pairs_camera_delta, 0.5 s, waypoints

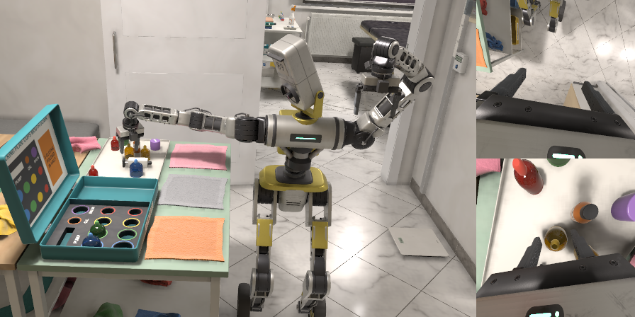R -488 -42 2135, -19 78 60, 81 -22 54, 58. L 445 -153 1555, -5 90 43, 100 5 1, 110. Base. Camera 955, 5 -90 -43

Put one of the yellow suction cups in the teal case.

R: position x=+0 y=+0 z=+0 rotation rx=-0.3 ry=-0.7 rz=-0.4 grip=-8 | base forward=+0 left=+0 turn_left=+0.0
